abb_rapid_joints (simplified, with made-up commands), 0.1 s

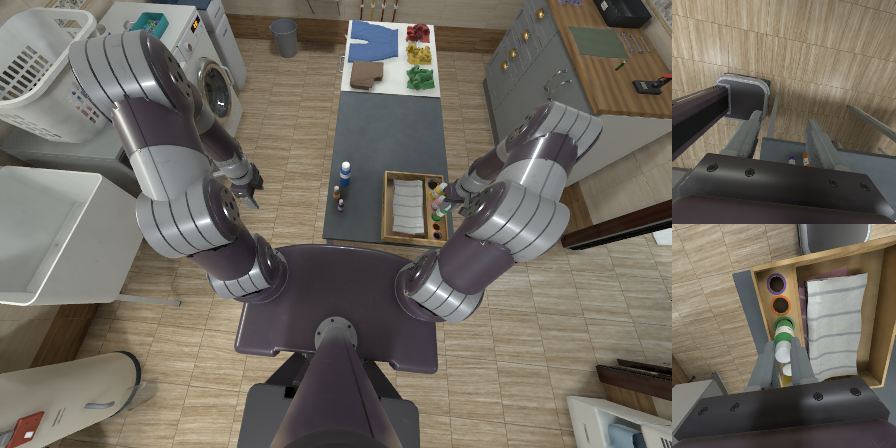R joints 28 35 38 86 -1 21 -28, 395 -371 963, -1 0 -100, 0 100 0, 21. L joints 23 14 32 118 -1 16 -113, 325 302 1052, 0 0 -100, 100 -1 0, 60. Torso joints 862. Base. Camera -2 5 1712, 36 3 -93, 9 -100 0
T_ROB_R: MoveAbsJ [28.5,35.0,38.2,86.1,-0.8,21.1,-27.6], v10, fine, tool0;
T_ROB_R: g_MoveTo 21.0;
T_ROB_L: MoveAbsJ [23.1,13.8,31.9,117.7,-0.6,16.3,-112.9], v10, fine, tool0;
T_ROB_L: g_MoveTo 60.5;
Set_torso [862.0];
Set_base [0.0,0.0,0.0];

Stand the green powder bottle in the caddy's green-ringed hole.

T_ROB_R: MoveAbsJ [28.4,35.9,38.5,85.5,-0.8,20.4,-27.6], v40, fine, tool0;
T_ROB_R: g_MoveTo 18.2;
Set_base [0.0,0.2,0.0];
